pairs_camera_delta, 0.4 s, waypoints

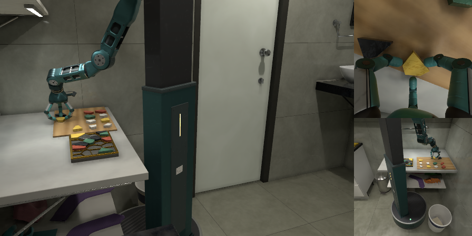R -613 5 1512, -1 96 29, 33 28 -90, 50, tips 0 -33 138, 29 17 138, -29 17 138. Base. Camera 470, 1 -96 -29

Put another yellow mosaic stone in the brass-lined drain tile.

position x=+0 y=+3 z=+0 rotation rx=+0.1 ry=-0.1 rz=+0.2 grip=-8 thumb thumb_x=+0 thumb_y=+0 thumb_z=-1 index index_x=-4 index_y=-3 index_z=-1 middle middle_x=+5 middle_y=-3 middle_z=-1 | base forward=+0 left=+0 turn_left=+0.0
